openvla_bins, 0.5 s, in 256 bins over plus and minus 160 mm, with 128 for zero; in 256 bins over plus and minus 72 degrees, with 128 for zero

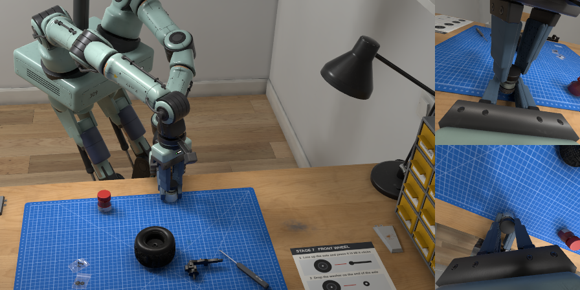R -119 94 1558, -6 82 58, -71 38 -60, 31. L -122 126 1584, 14 82 -56, -98 5 -17, 34. Camera 1798, 5 -81 -58

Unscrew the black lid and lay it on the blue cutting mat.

128 125 125 128 123 124 0 128 128 128 128 128 128 0
